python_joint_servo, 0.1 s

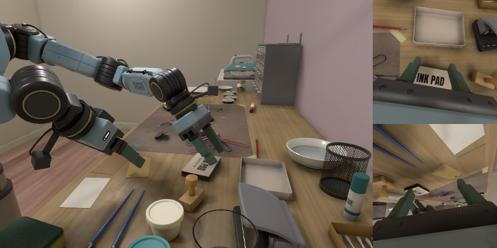R joints 81 22 -90 79 -81 48 -26, 543 30 85, 15 63 -76, -97 24 0, 94. L joints 68 17 -62 53 41 -60 32, 715 172 51, 61 -3 -79, -5 -100 0, 60. Torso joints 175. Camera 843 -338 312, -35 88 -33, 93 37 -2
right.servo_j([1.405, 0.387, -1.564, 1.376, -1.413, 0.833, -0.462])
right.gripper.move(0.094)
left.servo_j([1.181, 0.290, -1.088, 0.924, 0.720, -1.042, 0.563])
left.gripper.move(0.060)
torso.move(0.175)

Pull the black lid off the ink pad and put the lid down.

right.servo_j([1.404, 0.387, -1.564, 1.375, -1.412, 0.834, -0.465])
left.servo_j([1.190, 0.250, -1.087, 0.837, 0.721, -1.006, 0.540])
